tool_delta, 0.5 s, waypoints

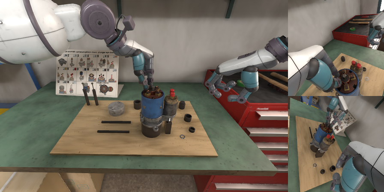R 268 229 361, 1 100 1, -72 0 69, 7, tips 24 39 134, 26 78 136, 9 54 93. L 15 206 431, 24 96 -17, -57 0 -82, 0, tips 22 -42 153, 25 -65 155, 9 -55 85. Base. Camera 437, 0 52 86, 100 0 0

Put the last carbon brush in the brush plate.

R500500500t500500500i500500500m500500500 L499500502t501499500i500500499m500501500 B500500500
